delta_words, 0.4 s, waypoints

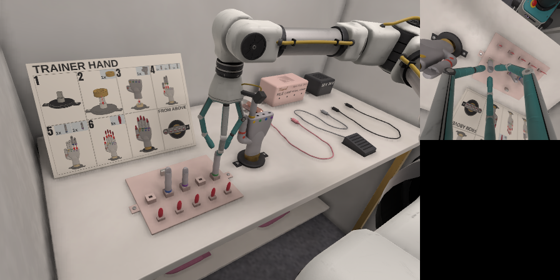R 59 411 571, 0 100 1, -86 0 -52, 26, tips 0 -19 199, 17 9 199, -17 9 199. Camera 525, 5 56 82, 100 -8 0

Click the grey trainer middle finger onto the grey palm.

R down 31 close 8t500505500i496498500m504498500
